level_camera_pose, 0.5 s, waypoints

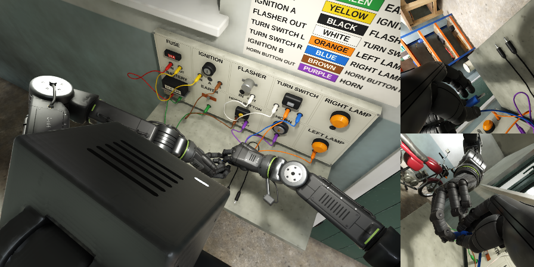R 78 692 349, -41 82 40, -77 -55 33, 4, tips 12 29 105, 20 45 105, 6 47 105, -9 35 48, -18 35 43. L 66 707 350, 81 39 43, -32 -30 90, 22, tips 12 -22 105, 20 -56 105, 5 -58 105, -9 -34 53, -18 -33 48. Base. Camera 868, -1 84 54, 100 1 0
R520673337459582540423445533004t500500500i500500500m500500500r500500500l500500500 L517677338581539543468470590022t500500500i500500500m500500500r500500500l500500500 B500500500

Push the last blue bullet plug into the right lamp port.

R520673337459582540423445533000t503515495i499494498m500494497 L512675335581540543468470590021i500501500m500501500r500500501l500500502
